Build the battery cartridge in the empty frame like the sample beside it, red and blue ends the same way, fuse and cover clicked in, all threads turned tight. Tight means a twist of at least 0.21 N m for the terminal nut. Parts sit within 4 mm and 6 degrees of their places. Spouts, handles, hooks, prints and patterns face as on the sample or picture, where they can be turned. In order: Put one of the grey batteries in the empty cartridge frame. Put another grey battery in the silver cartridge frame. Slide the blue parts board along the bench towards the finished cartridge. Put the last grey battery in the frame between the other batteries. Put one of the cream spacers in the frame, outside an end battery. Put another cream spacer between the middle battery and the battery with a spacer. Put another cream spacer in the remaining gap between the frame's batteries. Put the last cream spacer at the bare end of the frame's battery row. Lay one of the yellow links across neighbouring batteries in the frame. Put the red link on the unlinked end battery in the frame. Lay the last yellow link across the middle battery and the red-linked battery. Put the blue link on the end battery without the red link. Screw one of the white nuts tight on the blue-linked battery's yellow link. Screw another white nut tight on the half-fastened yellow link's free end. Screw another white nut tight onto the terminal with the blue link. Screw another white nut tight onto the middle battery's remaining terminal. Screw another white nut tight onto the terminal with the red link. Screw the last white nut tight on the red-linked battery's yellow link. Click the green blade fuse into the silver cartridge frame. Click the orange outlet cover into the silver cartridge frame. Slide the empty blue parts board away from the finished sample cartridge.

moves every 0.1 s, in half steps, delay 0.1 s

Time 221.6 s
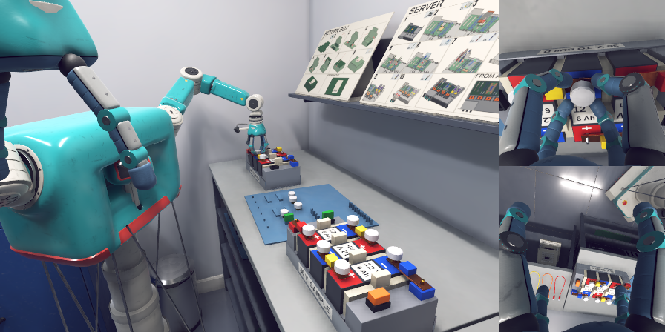C519 R461516301499600500528500596126t500427623i572500623m500572623r428500623e398496292 L504587555499600500415499553033t500523623i523500623m500477623r477500623e438507564

hold
Lt500496500i497500500m500505500r504500500
Li496500500r505500500
Lt500495500i496500500m500505500r505500500
Lt500495500i496500500m500505500r505500500
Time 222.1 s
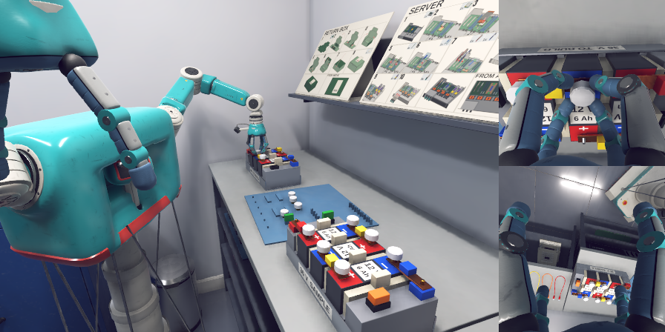C519 R461516301499600500528500596126t500427623i572500623m500572623r428500623e398496292 L504587555499600500414499551026t500520623i520500623m500480623r480500623e438507564

Li496500500m500505500r501500500
Lt500501500i496500500m500500499
Lt500499499i499500500m500503499r503500499
Lt500488495i486500493m500517492r518500492
Lt500478488i474500483m500529482r530500481
Li474500483m500529482
L498498501500508500500i474500483m500529481r529500481
L498498501500546500500t500480488
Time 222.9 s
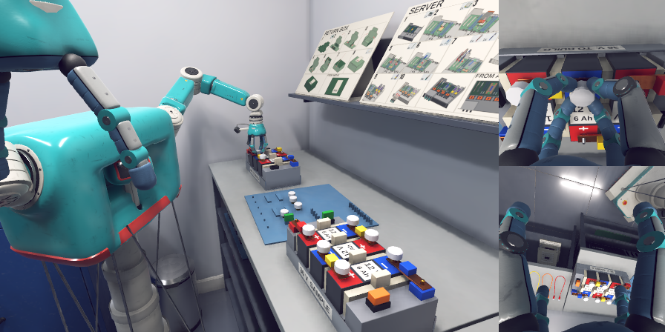C519 R461516301499600500528500596126t500427623i572500623m500572623r428500623e398496292 L504587555499600500415499552020t500516623i516500622m500483623r482500623e438507564

L498498501500586500500e495506504
L500496500500606500500
L500496500500610500500
L500496500500612500500
L499496498500612500500
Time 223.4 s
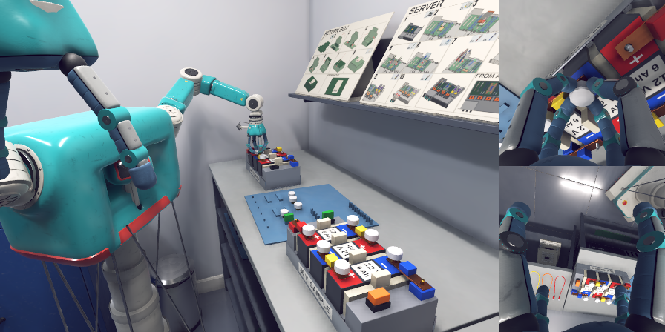C519 R461516302499600500528500596126t500427623i572500623m500572623r428500623e398496292 L504587556500600500480500598020t500516623i516500622m500483623r482500623e438508565

L499496498500612500500
L499496498500612500500t500479487i473500482m500530480r530500480
L499496498500610500500t500477485i470500478m500533476r533500476
L499496498500610500500t500474483i467500475m500536473r536500473e500508503
L499496498501612502500t500474482i466500474m500536472r536500472
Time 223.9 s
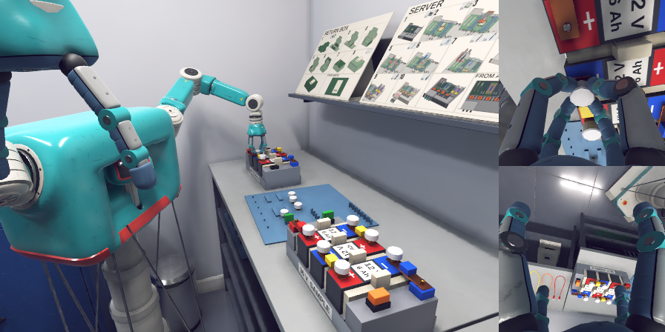C519 R461516302499600500528500596126t500427623i572500623m500572623r428500623e398496292 L504587556500600500573500569020t500516623i516500622m500483623r483500623e438508565

L499496498501612502500
L499496498498612501500
L497496497498612501500
L497496497500612500500
L497496497500612500500
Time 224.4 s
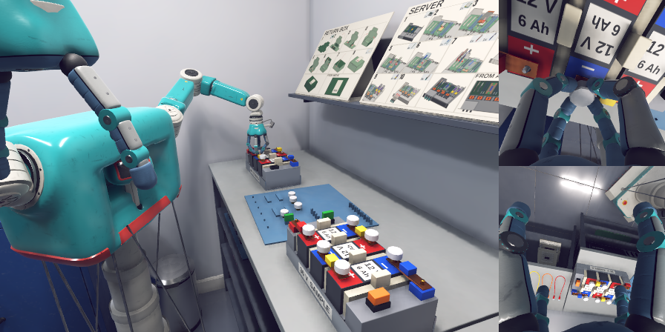C519 R461516302499600500528500596126t500427623i572500623m500572623r428500623e398496292 L505587556500600500596500473019t500516623i516500622m500483623r483500623e438509565

L496496498500610500500
L496496498501610502500
L496496498501612502500e498508504
L497496500500612500500
L497496500498612501500
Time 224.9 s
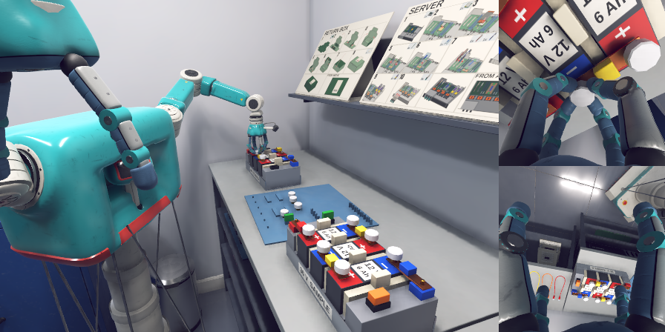C519 R461516302499600500528500596126t500427623i572500623m500572623r428500623e398496292 L505587555500600500528500404019t500516622i516500622m500483623r483500623e438509565

L497496500501612502500
L497496500501612502500
L497494500500610500500
L497494500500610500500
L497496500500612500500
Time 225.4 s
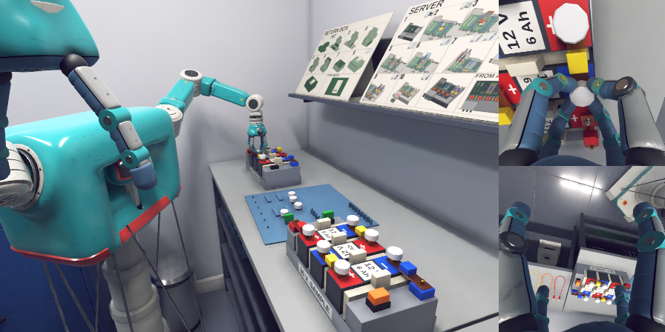C519 R461516302499600500528500596126t500427623i572500623m500572623r428500623e398496292 L505587555500600500433500426019t500516622i516500622m500483623r483500623e437509565

L497494500501612502500
L498494501501604502500
L498494501500566500500e497506503
hold
L498494501500504500500
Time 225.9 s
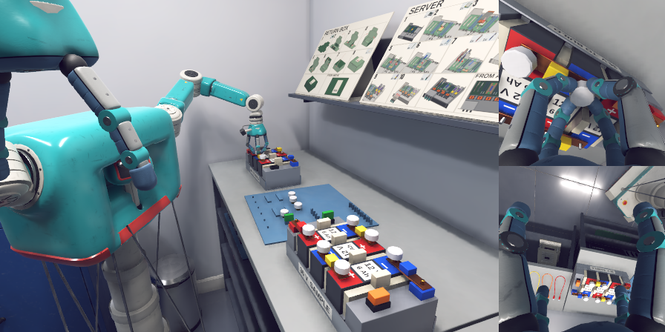C519 R461516301499600500528500596126t500427623i572500623m500572623r428500623e398496292 L504587555500600500400500497019t500516622i516500622m500483623r483500623e437510565

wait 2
Lt500480488i473500482m500529481r529500481
Lt500493496i490500495m500511495r511500495
Lt500501500i501500500m500499500r499500500
L498496501500490500500t500502500i502500500m500498500r498500500
L497496500500450500500t500503500i503500500m500497500r497500500
L497496500500408500500t500503500i503500500m500497500r497500500
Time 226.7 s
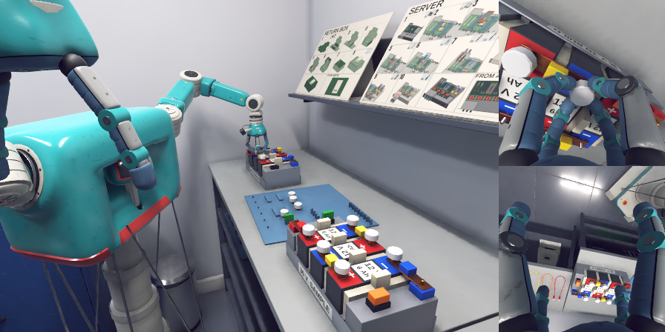C519 R461516301499600500528500596126t500427623i572500623m500572623r428500623e398496292 L504587555500600500400500495024t500518623i518500623m500481624r481500623e437510566

L500498500500388500500r497500500
L500500500499382498500i502500500
L499498498500380497500t500501500i502500500m500498500
L497498500500380500500t500502500r499500500
L498498501500380500500
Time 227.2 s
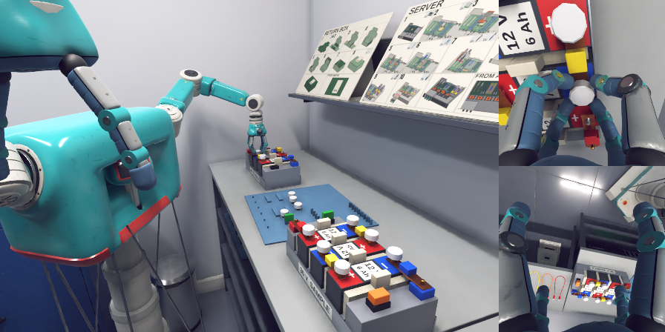C519 R461516301499600500528500596126t500427623i572500623m500572623r428500623e398496292 L504587555500600500448500414030t500521623i521500623m500478624r478500623e437509565

L500498500500380500500i501500500e498504501
L504496499500380497500
L516496500501380494500
L522496505502378493500i491500499
L527498511503374495500i486500498
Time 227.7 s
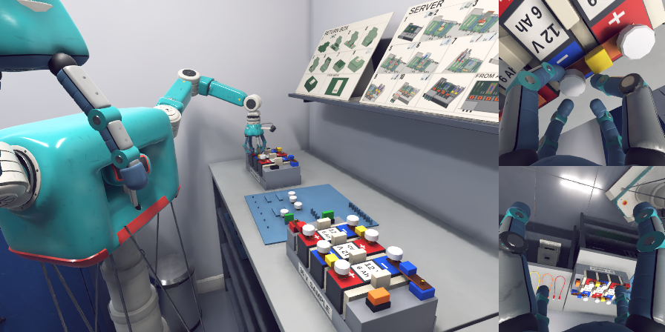C519 R460516301499600500528500596126t500427623i572500623m500572623r428500623e398496292 L501587554497600500550501414031t500521622i534500625m500477624r477500623e437509565

L504502502500376500500i495500499
L494494499500378497500i499500500
L494496499500380497500i501500500
L504498499499380498500e500504503
L513498500500378497500
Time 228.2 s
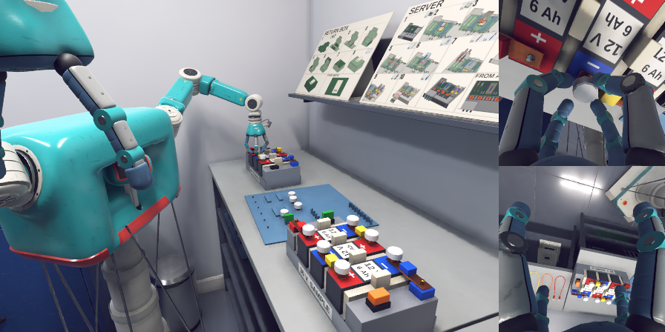C519 R460516301499600500528500596126t500427623i572500623m500572623r428500623e398496292 L503587555499600500600501508035t500526624i522500623m500477624r477500623e437508565

L522498505502378496500t500492498
L509504505500378500500
L499496498500378500500t500498500
L494494499502378499500
L498498501502380499500t500501500
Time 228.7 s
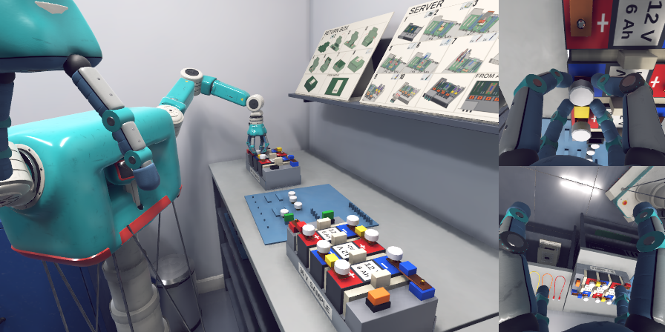C519 R461516301499600500528500596126t500427623i572500623m500572623r428500623e398496292 L504587555499600500538500592032t500523623i523500623m500477624r478500623e438508565

L501500502499380498500
L511498501499378496500e501504502
L519498505502376496500r508500498
L526498510503384495500r513500497
L503500500500426500500r504500499
